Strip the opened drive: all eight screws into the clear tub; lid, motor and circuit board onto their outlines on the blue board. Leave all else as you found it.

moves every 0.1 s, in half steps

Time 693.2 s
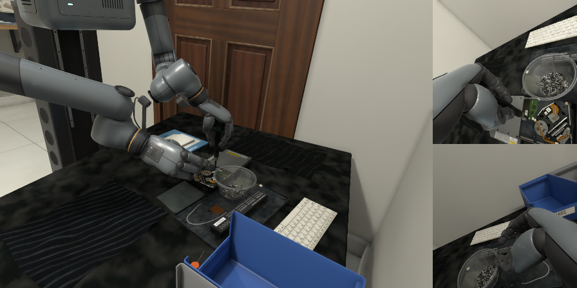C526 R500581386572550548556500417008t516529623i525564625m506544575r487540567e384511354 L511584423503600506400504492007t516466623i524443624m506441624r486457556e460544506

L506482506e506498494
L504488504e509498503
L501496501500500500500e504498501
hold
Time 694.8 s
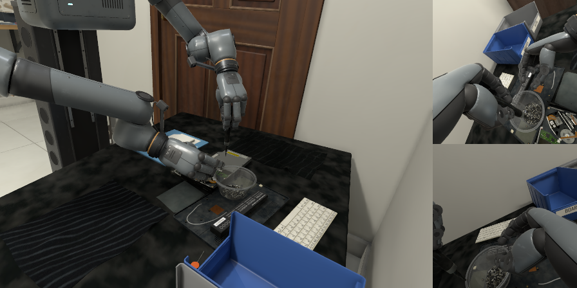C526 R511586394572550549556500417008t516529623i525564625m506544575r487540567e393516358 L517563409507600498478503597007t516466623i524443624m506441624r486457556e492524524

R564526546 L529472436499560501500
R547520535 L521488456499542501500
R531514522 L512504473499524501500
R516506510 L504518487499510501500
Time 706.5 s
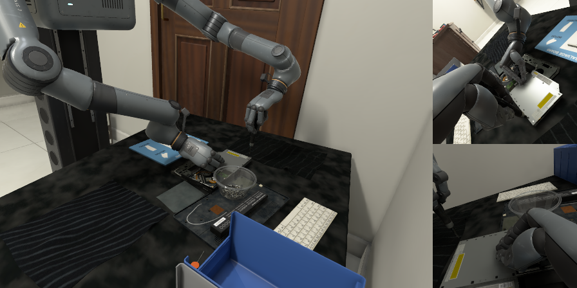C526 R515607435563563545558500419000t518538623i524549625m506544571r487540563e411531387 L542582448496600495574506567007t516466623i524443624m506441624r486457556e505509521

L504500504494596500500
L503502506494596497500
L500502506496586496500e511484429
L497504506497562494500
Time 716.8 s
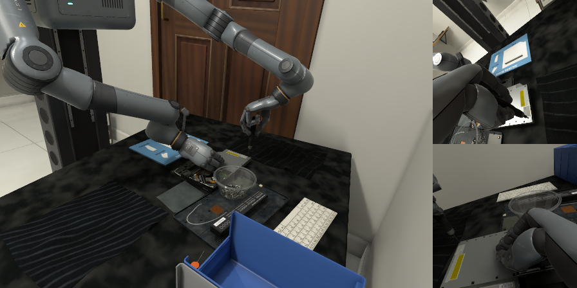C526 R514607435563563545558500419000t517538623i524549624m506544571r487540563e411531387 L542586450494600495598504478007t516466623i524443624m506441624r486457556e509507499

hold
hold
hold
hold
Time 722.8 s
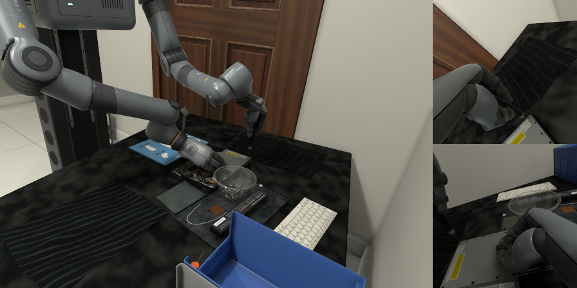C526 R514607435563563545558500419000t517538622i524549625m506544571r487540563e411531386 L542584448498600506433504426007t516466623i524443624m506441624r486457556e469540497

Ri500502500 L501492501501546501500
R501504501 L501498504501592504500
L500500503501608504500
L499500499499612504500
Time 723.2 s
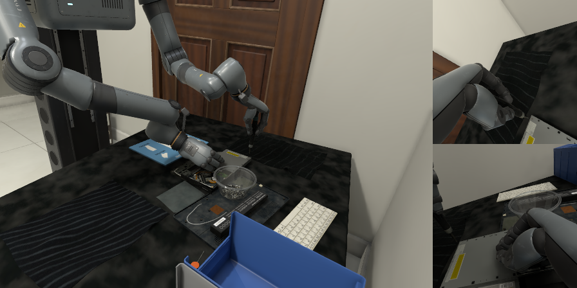C526 R514607435563563545558500419000t517538622i524549624m506544571r487540563e411531387 L542583448501600508404503471007t516466623i524443624m506441624r486457556e468541513

R500506500 L497500497499612504500
R499506499 L497498497497612503500e525454612
L497498500496614504500
L499498504496610504500
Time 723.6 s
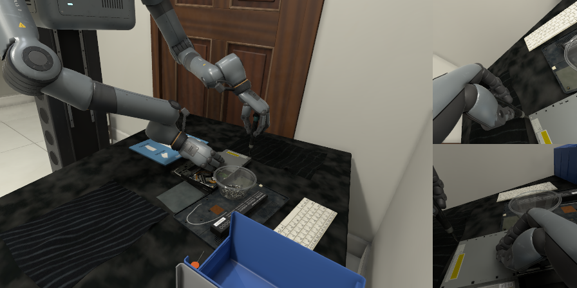C526 R515607435563563545558500419000t517538622i524549625m506544571r487540563e411531387 L541584448504600506415500552007t516466623i524443624m506441624r486457556e473532536

L503500506494600503500e574406570
L504498504494594503500
Ri500503500 L504496501496588504500
L501496496497584503500
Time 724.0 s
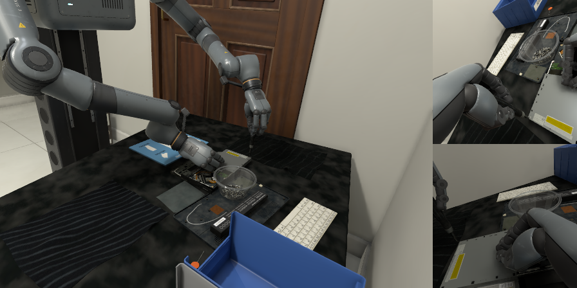C526 R514607435563563545558500419000t517538622i524549625m506544571r487540563e411531387 L541584449505600501470501595007t516466623i524443624m506441624r486457556e490511546

L501496496497580503500
L500496497497582503500
L497498497496582504500
L500498500496590504500
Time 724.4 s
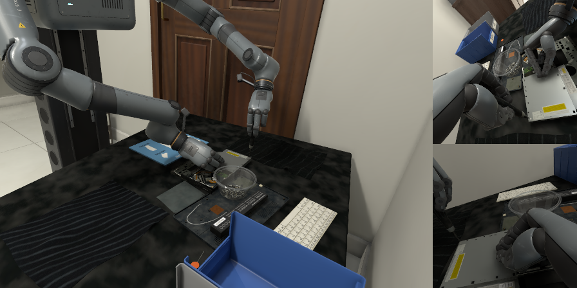C526 R514607435563563545558500419000t518538622i524550625m506544571r487540563e411531387 L541584448503600497530502596007t516466623i524443624m506441624r486457556e501504539

L504500504496604504500
L504500504496612504500
L503498503496612504500
L501498501496612501500m500519490e531488382
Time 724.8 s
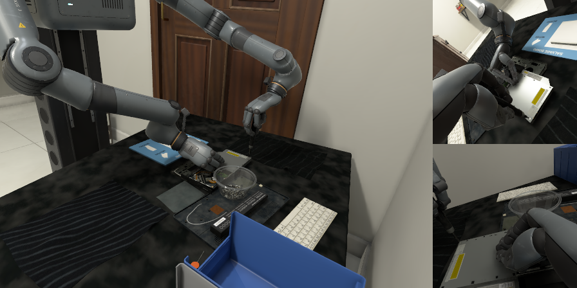C526 R514607435563563545558500419000t518538622i524550625m506544571r487540563e411531387 L542585450497600494589505545007t516466623i524443624m506441624r486457556e508507518

L503500500497610500500
L504500501499588499500
L500502500500556497500
R500504500 L500504503501528499500
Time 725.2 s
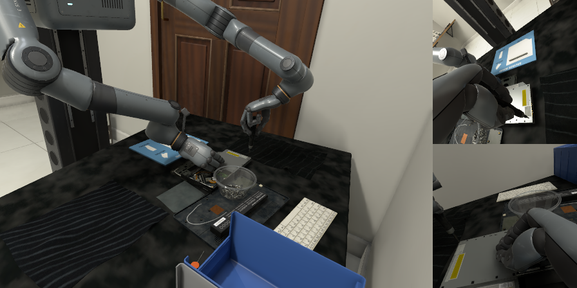C526 R514607435563563545558500419000t518538622i524550625m506544571r487540563e411531387 L542585450495600495599505487007t516466623i524443624m506441624r486457556e510505501

L501506501500510500500
L501504499500502500500
hold
hold
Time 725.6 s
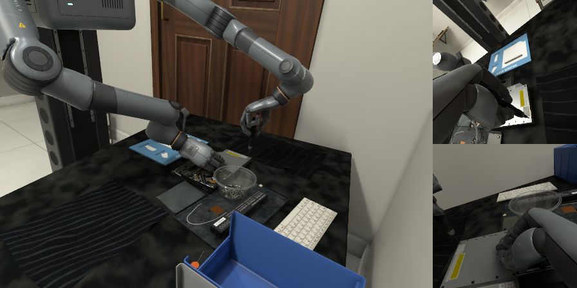C526 R515607435563563545558500419000t517538622i524550625m506544571r487540563e411531387 L542586450495600495598504478007t516466623i524443624m506441624r486457556e510505499

R499504499 L499500499
hold
hold
hold
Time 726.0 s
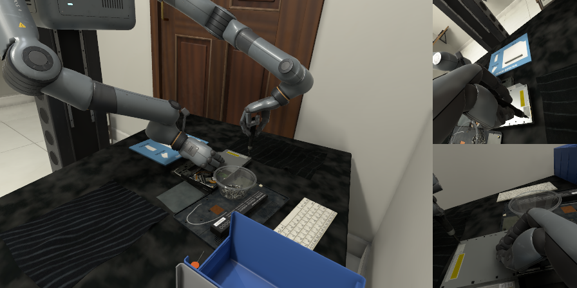C526 R515607435563563545558500419000t517538622i524550625m506544571r487540563e411531387 L542586450495600495598504479007t516466623i524443624m506441624r486457556e510505499

hold
hold
L501498499
L501496499
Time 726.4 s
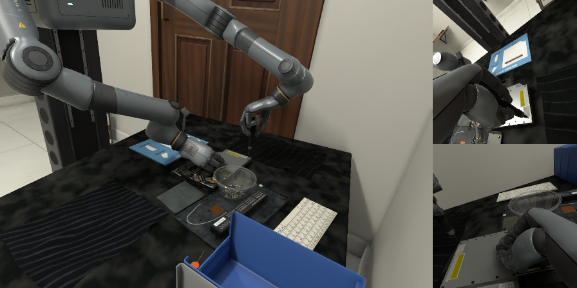C526 R515607435563563545558500419000t517538622i524550625m506544571r487540563e411531387 L542586450495600495598504479007t516466623i524443624m506441624r486457556e510505499

L501496499
L501498499
L501502499
L501506499
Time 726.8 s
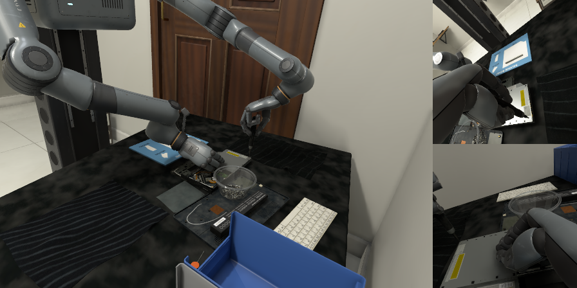C526 R514607435563563545558500419000t517538622i524550625m506544571r487540563e411531387 L542585450495600495598504479007t516466623i524443624m506441624r486457556e510505499

L500504500
hold
hold
hold
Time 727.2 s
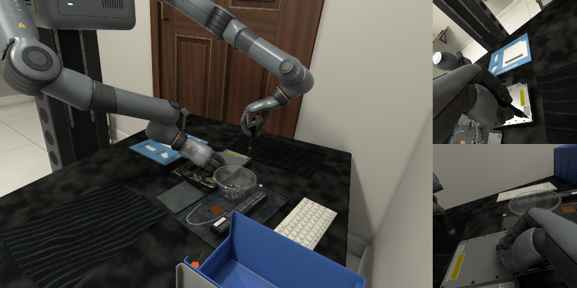C526 R514607435563563545558500419000t517538622i524550625m506544571r487540563e411531387 L542586450495600495598504479007t516466623i524443624m506441624r486457556e510505499

Ri500502500 L500502500
L500504500
hold
hold
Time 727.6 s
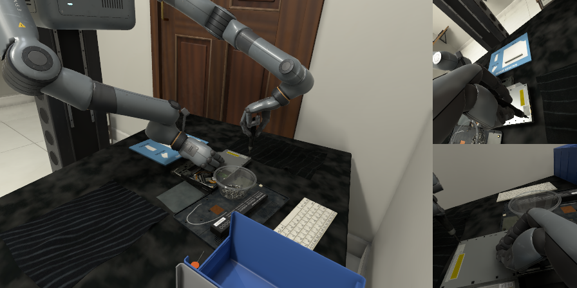C526 R514607435563563545558500419000t517538622i524550625m506544571r487540563e411531387 L542586450495600495598504479007t516466623i524443624m506441624r486457556e510505499

hold
L500502500499480501500
L499502501500456500500
L497502503500428500500e498502574
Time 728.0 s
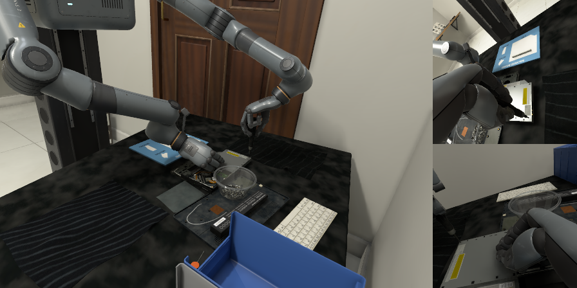C526 R514607435563563545558500419000t517538622i524550625m506544571r487540563e411531387 L542586450496600494600504501007t516466623i524443624m506441624r486457556e510506502

L494502503500404500500
R501504501 L496502504500392500500
L496502501500386500500
R499506499 L494500494500386500500e464488613
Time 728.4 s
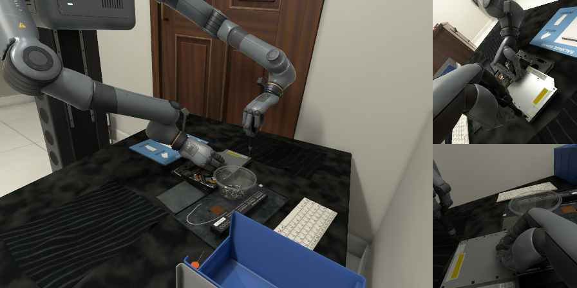C526 R515607435563563545558500419000t517538622i524550625m506544571r487540563e411531387 L541586450501600493575503566007t516466623i524443624m506441624r486457556e505506526

L494502492500390500500e466476598
L496502493499402499500
L494502494499414499500e469488557
L499500496499424499500e464510543
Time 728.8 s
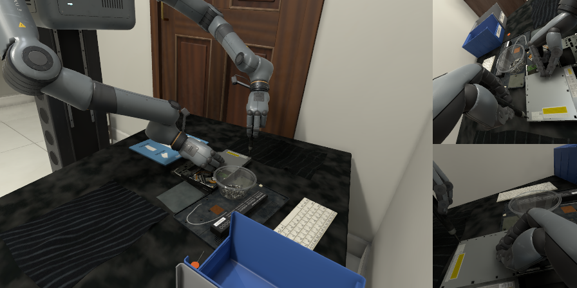C526 R514607435563563545558500419000t517538622i524550625m506544571r487540563e411531387 L540586449506600497505503600007t516466623i524443624m506441624r486457556e499502543

Ri500503500 L501500499499428499500
L504500499499426499500e438566520
L503500500499422499500
R499504499 L504502501500414497500
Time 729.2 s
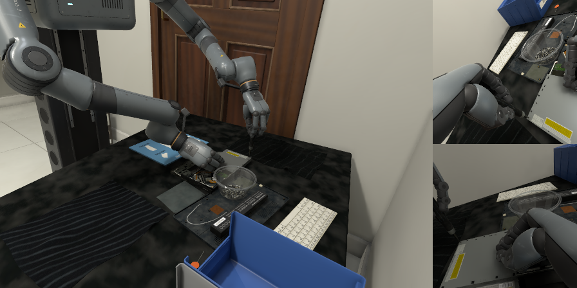C526 R514607435563563545558500419000t518538622i524550625m506544571r487540563e411531387 L541585448506600500450503587007t516466623i524443624m506441624r486457556e487514547

L500502497500402497500
L499502493501390496500
L500502494503388497500
L500500494501388499500
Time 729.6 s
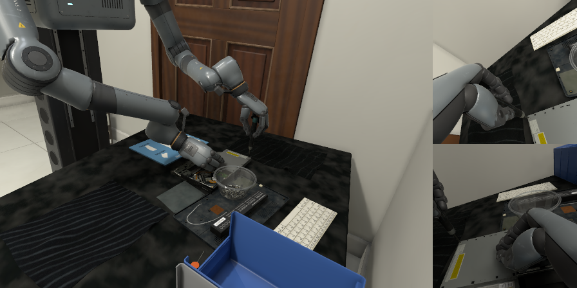C526 R514607435563563545558500419000t517538622i524550625m506544571r487540563e411531387 L541585448505600504403504525007t516466623i524443624m506441624r486457556e469536532

L501502496503386497500
L501502496503386497500e490526370
L500502497503386500500e512506374
L503500500503396500500
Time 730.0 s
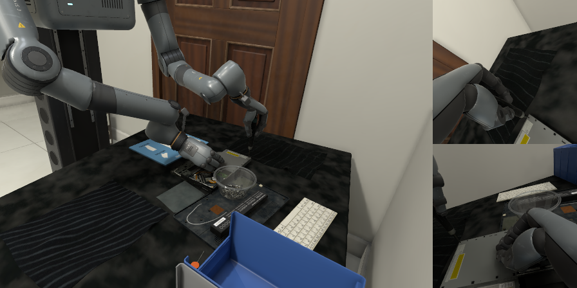C526 R514607435563563545558500419000t517538622i524550625m506544571r487540563e411531387 L541585447501600507412504453007t516466623i524443624m506441624r486457556e466542506

L504494499503420500500
L504490499
L503492500503532503500e506502534
R501504501 L501496504503586506500e498508596
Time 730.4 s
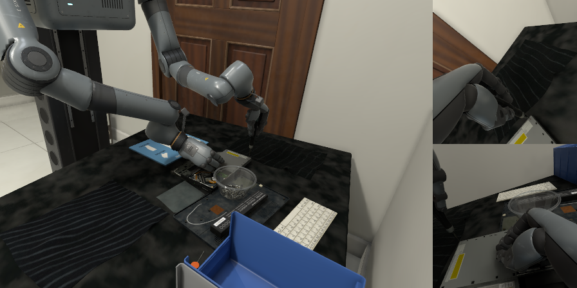C526 R514607435563563545558500419000t517538622i524550625m506544571r487540563e411531387 L542583447498600508419504441007t516466623i524443624m506441624r486457556e468541497

L500498503501610507500
L500500497499614507500e504488619
L500500494499616507500
R499506499 L499500496496616507500
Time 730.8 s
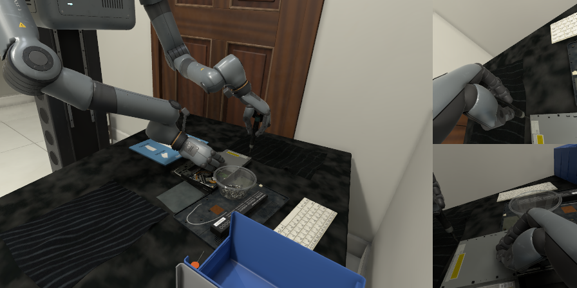C526 R515607435563563545558500419000t517538622i524550625m506544571r487540563e411531387 L542583447501600509402499520007t516466623i524443624m506441624r486457556e469539522

Ri500502500 L497498500494614506500e539444606
L500498503493614504500
L503498506493606504500
L507496507493598504500
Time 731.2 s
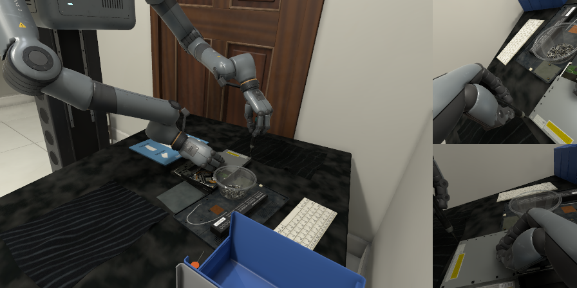C526 R515607435563563545558500419000t517538622i524550625m506544571r487540563e411531387 L542584448504600504448498585007t516466623i524443624m506441624r486457556e480524542

L503496500494592506500
L497496492494590506500
L494498492494590506500t506465483m500520489
L496498496493592504500
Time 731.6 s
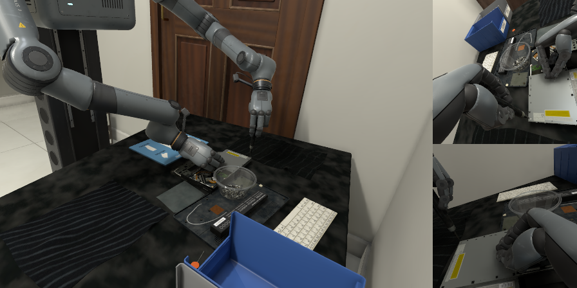C526 R515607435563563545558500419000t517538622i524550625m506544571r487540563e411531387 L541584448502600500513500599007t517466623i524443624m506441624r486457556e496509541

L497498500492596506500
L503498506493604507500
Ri500503500 L506498506493612504500
L504498504493614504500
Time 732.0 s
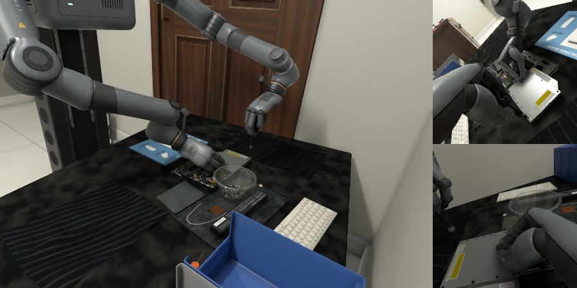C526 R515607435563563545558500419000t517538622i524550625m506544571r487540563e411531387 L542585449497600495579505561007t517466623i524443624m506441624r486457556e504509524

L501500504494616503500
L501500501494616500500
L500500500494600497500
L499502501497568497500
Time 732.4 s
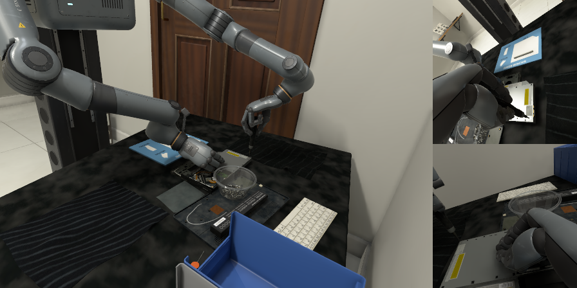C526 R515607435563563545558500419000t518538622i524550625m506544571r487540563e411531387 L542585449494600495599505489007t517466623i524443624m506441624r486457556e509507501

L499504504499536496500
R499504501 L500506503499514499500
L500504503500504500500
L500502500
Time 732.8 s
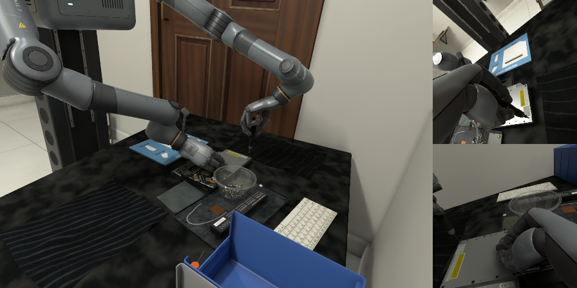C526 R514607435563563545558500419000t517538622i524550625m506544571r487540563e411531387 L542586450494600495598504478007t517466623i524443624m506441624r486457556e509507499

R499504499 L500502497
hold
hold
hold
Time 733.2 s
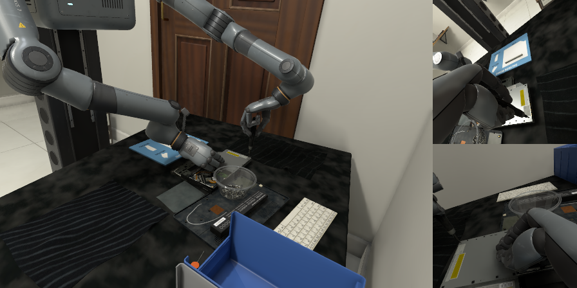C526 R514607435563563545558500419000t517538622i524550625m506544571r487540563e411531387 L542586450495600495598504479007t517466623i524443624m506441624r486457556e509507499

hold
L500498500
L501496499
L501500499
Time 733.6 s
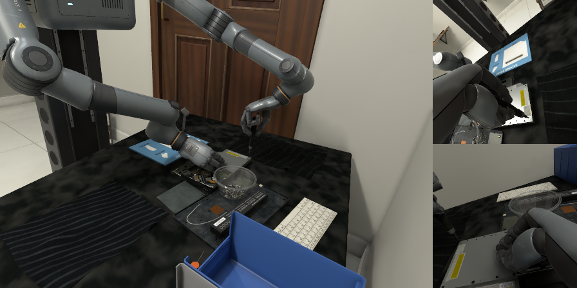C526 R514607435563563545558500419000t517538622i524550625m506544571r487540563e411531387 L542585450494600495598504479007t517466623i524443624m506441624r486457556e509507499

hold
L500504500
hold
L500500500
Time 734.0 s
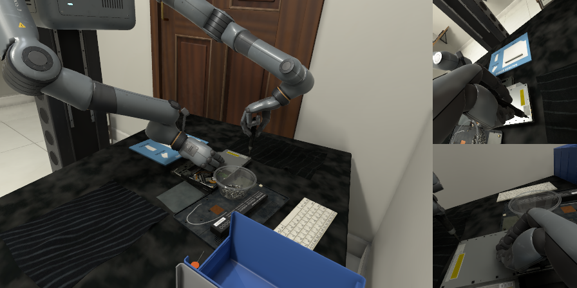C526 R514607435563563545558500419000t517538622i524550625m506544571r487540563e411531387 L542586450495600495598504479007t517466623i524443624m506441624r486457556e509507498

hold
hold
Ri500502500
hold
